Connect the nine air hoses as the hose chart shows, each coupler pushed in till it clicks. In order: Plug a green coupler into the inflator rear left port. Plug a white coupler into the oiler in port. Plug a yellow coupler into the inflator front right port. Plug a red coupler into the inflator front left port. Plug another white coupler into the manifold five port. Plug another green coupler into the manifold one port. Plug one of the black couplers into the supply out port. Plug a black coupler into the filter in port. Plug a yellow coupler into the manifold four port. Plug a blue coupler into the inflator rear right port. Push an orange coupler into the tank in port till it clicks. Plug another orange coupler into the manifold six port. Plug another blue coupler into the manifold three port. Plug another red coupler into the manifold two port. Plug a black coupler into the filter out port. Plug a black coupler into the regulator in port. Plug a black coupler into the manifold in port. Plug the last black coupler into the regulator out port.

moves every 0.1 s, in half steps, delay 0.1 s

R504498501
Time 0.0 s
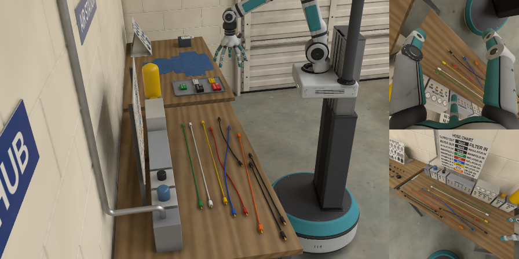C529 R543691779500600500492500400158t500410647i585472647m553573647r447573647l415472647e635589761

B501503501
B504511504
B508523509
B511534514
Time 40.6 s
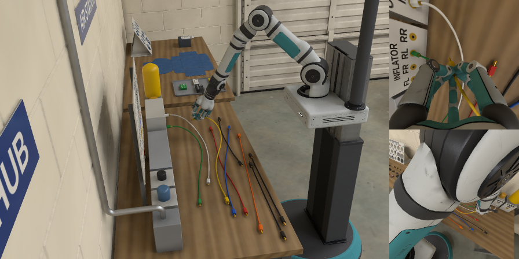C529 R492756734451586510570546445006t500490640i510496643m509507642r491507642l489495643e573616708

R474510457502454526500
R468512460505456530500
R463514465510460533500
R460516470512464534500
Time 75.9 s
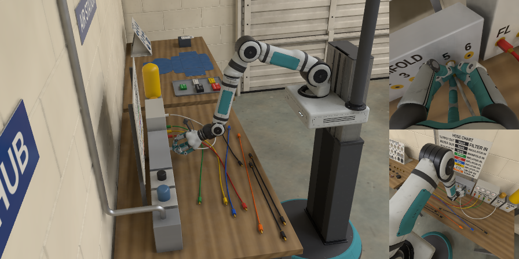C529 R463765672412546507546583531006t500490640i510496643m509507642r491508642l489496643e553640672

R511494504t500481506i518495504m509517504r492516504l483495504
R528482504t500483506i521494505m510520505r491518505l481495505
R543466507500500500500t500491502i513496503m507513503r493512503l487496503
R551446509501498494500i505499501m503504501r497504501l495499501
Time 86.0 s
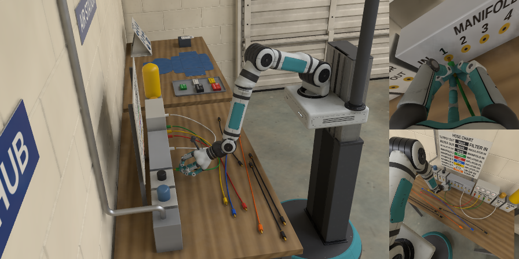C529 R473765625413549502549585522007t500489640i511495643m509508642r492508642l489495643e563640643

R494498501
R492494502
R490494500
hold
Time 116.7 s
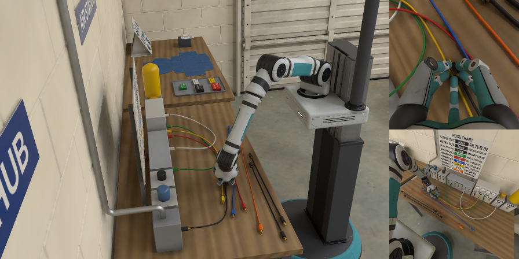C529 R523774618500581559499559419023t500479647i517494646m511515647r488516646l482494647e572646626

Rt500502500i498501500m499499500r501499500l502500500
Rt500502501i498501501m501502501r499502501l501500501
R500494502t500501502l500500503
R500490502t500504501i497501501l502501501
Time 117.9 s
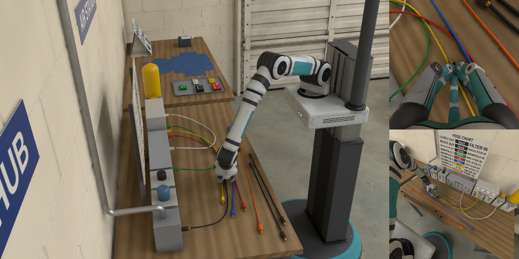C529 R523770618500581559499559419011t500487647i511497646m507511647r491512647l489497647e573643626

Rt500502499i499500500m499498499r502497499l501500499
Rr501498500
Rl499499501
R503498505498500498500
R505498523487498499500
R506498542473496500500
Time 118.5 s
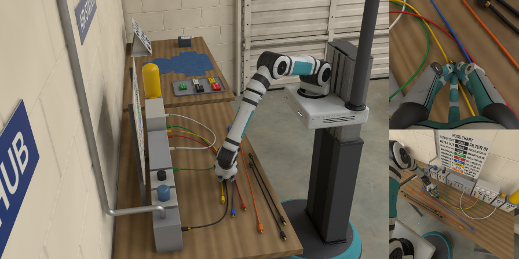C529 R523770618501581559499559419009t500488647i511497647m507510647r492510647l489497647e573643627

R506498552467496499500
R508498552467498499500
R509498549467498499500
R507498548465496500500
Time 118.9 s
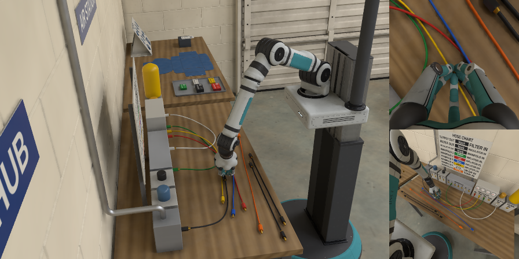C529 R524771627500591540501540409009t500488647i511497647m507510647r492510648l489496647e572630637

R507498550465496500500
R507500548469498499500
R505512530482498500500
R503526512
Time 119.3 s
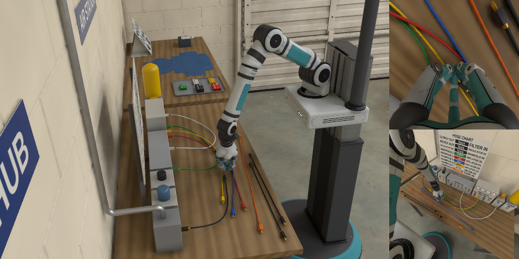C529 R526771636499599517504517401009t500488647i511497647m507510647r492510647l489496647e572621650

R500524502
R494512499
R484504500
R473500500
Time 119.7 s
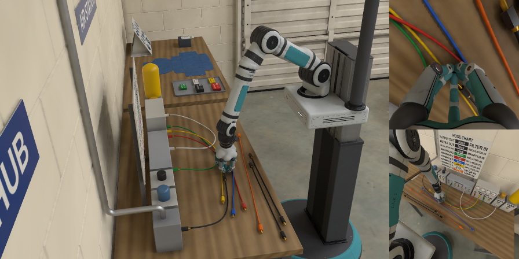C529 R525776637499599514504514401009t500488647i511497647m507510647r492510647l489496647e569624650

R467498497
R467496497
R481490498
R498482500498500500500t500499500i501499500m501500500r500500499l499500500
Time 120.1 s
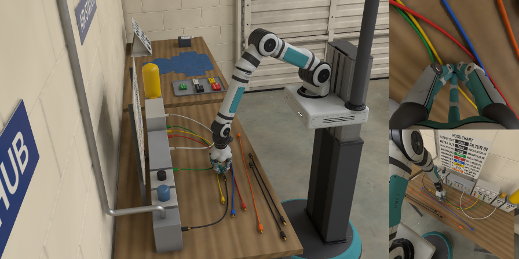C529 R518776636499599514504514401009t500488647i511497647m507510647r492510647l489496647e567627650

R510470500t500496499i505498499m503503499r498503499l496499499
R511462495t500493499i508497499m505506499r496506499l492497499
R511468485t500491499i510497500m506508500r494508500l490497500
R509480477t500489500i511497501m507510501r493509500l488496501
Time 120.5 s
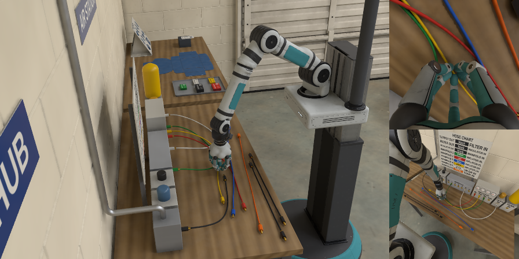C529 R519770635499599514504514401015t500484646i514495646m509512646r491512646l486496646e569623651

R508484472500498500500t500489501i511497501m507510501r493509501l489496501
R508484472t500492500r495507500
R508484473500498500500t500496500
R508484473498498500500i502499500
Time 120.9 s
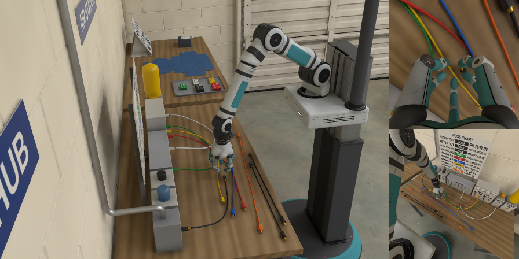C529 R520767630499599514505514401041t500471647i526492647m517523647r484522647l474491647e572621649

R508484473498498498500
R509486475500498498500
R509486475500498500500
R508488480
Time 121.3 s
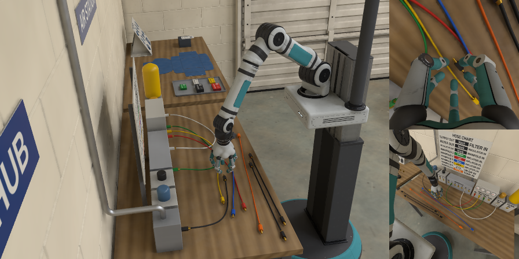C529 R522764624499599513507513401044t500470647i528491647m518525647r482524646l472491647e574620647

R505490487
R503494493
R502496498
hold
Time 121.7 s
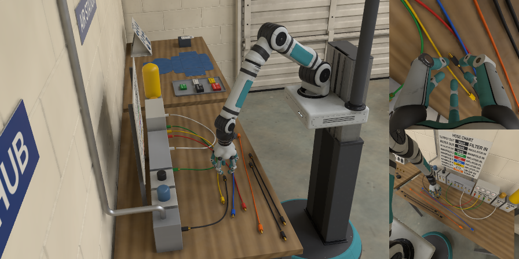C529 R523762620499599513507513401044t500470647i528491647m518525647r482524646l472491647e576619645

hold
hold
R502516500500498500500
R502534498
R503542497
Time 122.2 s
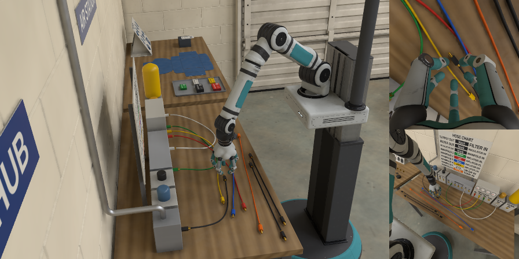C529 R523762620499599513507513401044t500470647i528491647m518525647r482524646l472491647e575620645

R502542498
R502538500498498500500
R502532502
R502522502
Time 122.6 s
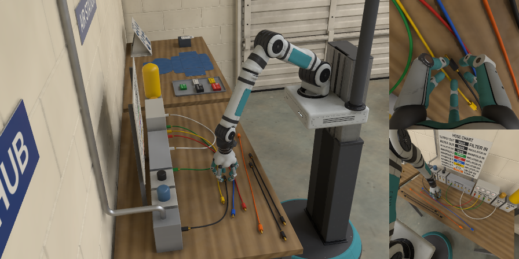C529 R523773619499599513508513401044t500470647i528491647m518525647r482524646l472491647e572626642

R500514502t500502500i498501500m498498500r501499500l502501500
Rt500501500i495502500m496495500r503496500l506502500
Rt500501500
R502504500t500501500i495501500m497496500r503496500
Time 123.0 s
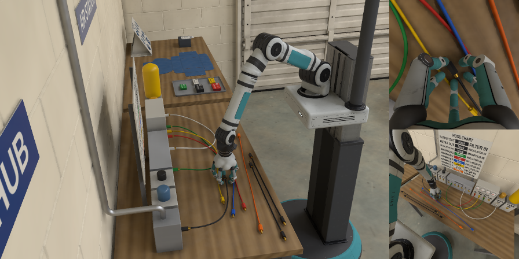C529 R523776619499599513509513401043t500469647i527491647m517523647r483523646l474491647e570629641

Rt500503499i498500499m499498499r501499499l503501499
Rt500506498i494502497m496495497r503496498l506502497
Rt500510497i491503495m494492495r505493496l510503495
hold
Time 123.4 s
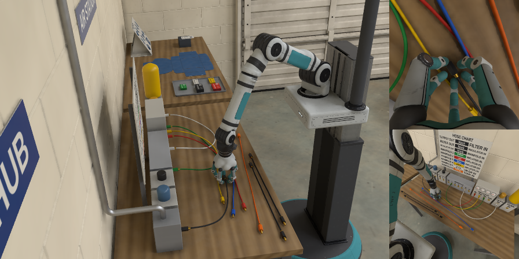C529 R523776619499599514509514401036t500468647i522493646m513518646r486520646l479493646e571629641

Rt500507498m496495497r504495497l506502497
Rt500506498i497501499m497495498
R502502502502500500500
R503498497521500501500
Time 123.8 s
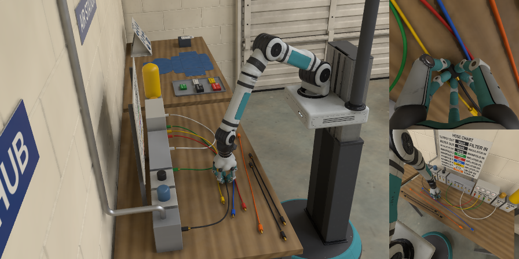C529 R523776619499599513509514401026t500474645i514495642m511515644r489515644l486495643e570629641

R505492495540500503500m497495497
R502488491550500505500
R500488492551500507500
R501490494545500506500
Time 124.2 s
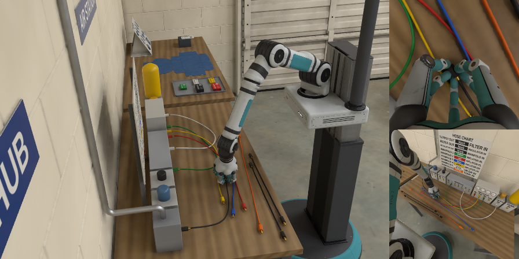C529 R523775618498593537508537408026t500474645i514495642m511515644r489515643l486495643e572635633

R503494495534500505500
R504496499519500502500
R502498502
hold
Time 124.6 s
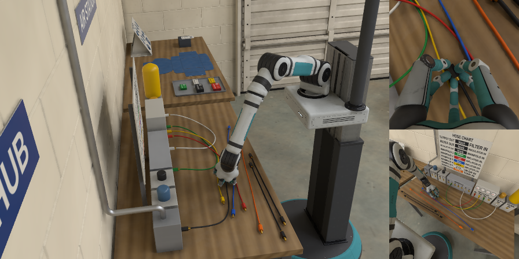C529 R523774617495581559507559420025t500474645i514495642m511515644r489515643l486495643e573644625

hold
Rt500508497i495502498m494493495r505494497l506502497
R502496502t500517491i484506489m486483486r512484488l517506488
R502492502t500526484i473509478m480473474r519474477l528510477
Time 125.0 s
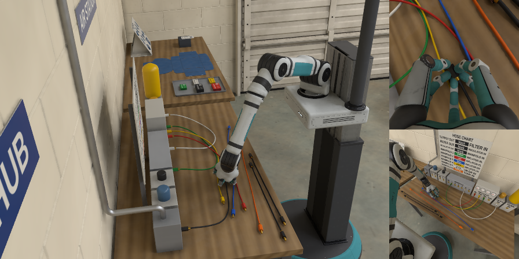C529 R523774617495580559507559420025t500475645i513496642m510514644r489515643l487495642e573645625

R500488502t500522486i473509477m481474475r519475476l529510476
R500486502t500514491i473510477
R500484502t500513492i472510477r518479478l529511475
R502486502i472510476m481477476
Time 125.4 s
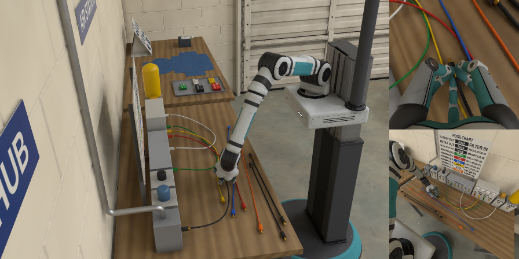C529 R523772617495580559507559420007t500489639i511495641m508508641r491508641l489495642e574643625

Rt500514491l529512474
R503496503i471510475r519478477l530512474
Rm480477475l530512473
hold
hold
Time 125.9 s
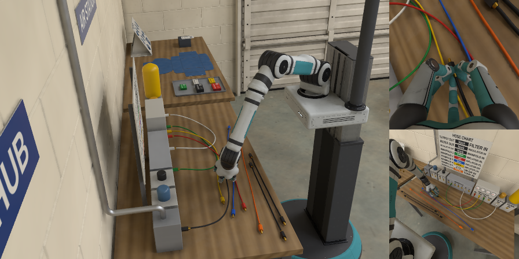C529 R523770617495580559507559420006t500489639i511495642m508508641r491508641l489495643e574642626

R500494502
R500490502
R502484502
R502474500
R501462496500492502500
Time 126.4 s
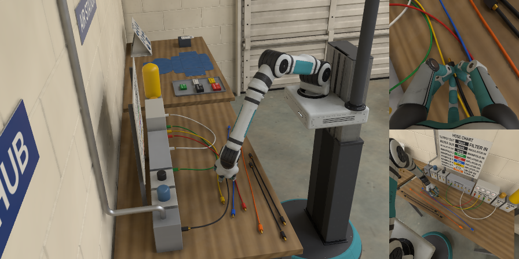C529 R523769617495580559507560420006t500489640i511495642m508508642r491508641l489495643e574641626

R500456490501484504500
R499458476502474508500
R496464464502464508500
R495474452502456510500
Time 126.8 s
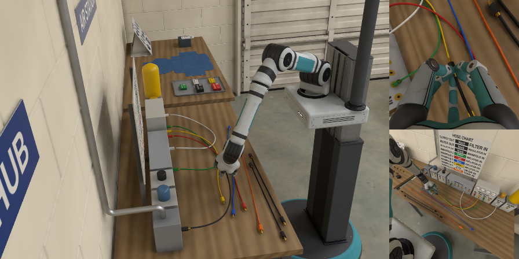C529 R522760614486580559514560421006t500489640i511495642m508508642r491508641l489495643e579634626

R491480443504452509500
R490488437504452509500
R489494433504450509500
R489498433504450509500
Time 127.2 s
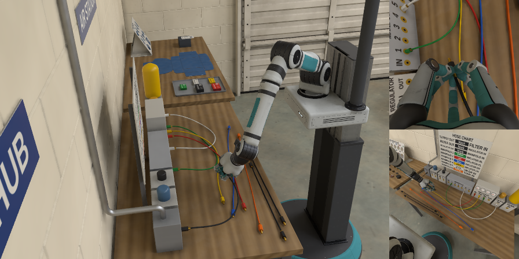C529 R519756602462577552536564432006t500489640i511495642m508508642r491508641l489495643e585632622

R488498431504450509500
R488498429504450509500
R488498429506450509500
R487498425506448509500
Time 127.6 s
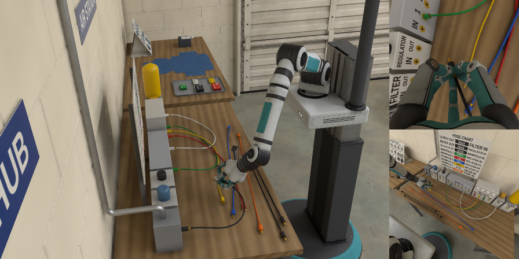C529 R515756586441572537553569451006t500489640i511495642m508508642r491508641l489495643e590633618

R484498424506448507500
R482498422506450509500
R474502422506450509500
R458510425507450511500
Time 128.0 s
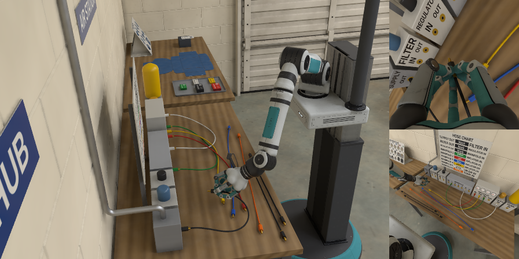C529 R511756569427566515563574477006t500489640i511495642m508508642r491508641l489495643e592636615

R444516433507452511500
R433524452506462509500
R434526470506474507500
R443522486501486506500
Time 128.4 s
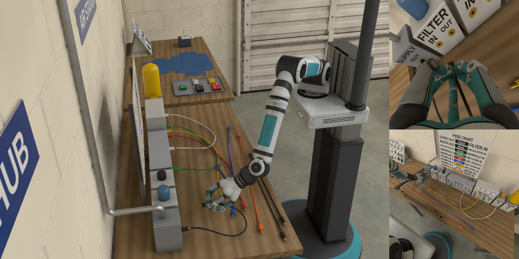C529 R500760553421561494561579503006t500489640i511495642m508508642r491508641l489495643e587645613

R458516495
R473508500
R486504501
R494500501500500500500
